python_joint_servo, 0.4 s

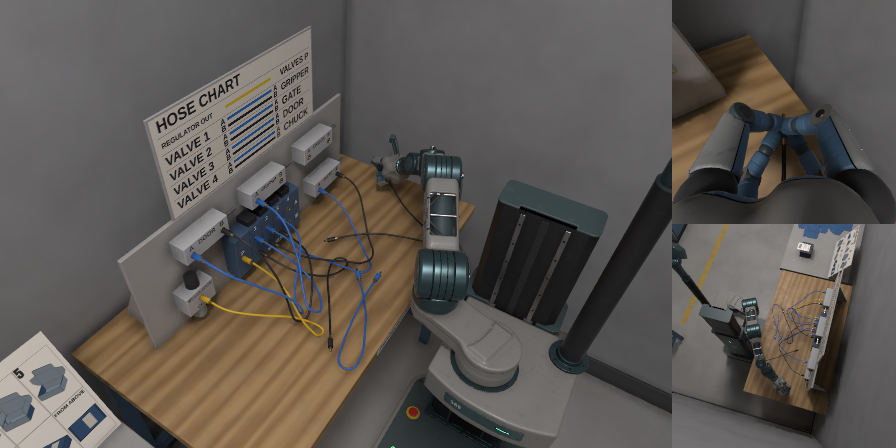R joints 106 47 60 69 -24 3 116, -510 -585 64, -41 -67 -62, -37 74 -56, 10, tips 0 -11 151, 6 0 148, 0 18 155, -18 0 154. Torso joints 580. Base. Camera 788 41 1146, -62 -39 -69, -54 84 1
arm.servo_j([1.849, 0.813, 1.040, 1.212, -0.415, 0.052, 2.025])
arm.gripper.move(0.010)
arm.move_thumb(0.000, -0.011, 0.151)
arm.move_index(0.006, 0.000, 0.148)
arm.move_middle(0.000, 0.018, 0.155)
arm.move_ring(-0.018, 0.000, 0.154)
torso.move(0.580)
base.move(0.000, 0.000, 0.000)

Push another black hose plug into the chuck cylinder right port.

arm.servo_j([1.843, 0.841, 0.991, 1.253, -0.464, 0.077, 1.991])
arm.gripper.move(0.000)
arm.move_thumb(0.000, -0.002, 0.145)
arm.move_index(-0.008, 0.000, 0.138)
arm.move_middle(0.000, -0.011, 0.136)
arm.move_ring(0.011, 0.000, 0.135)
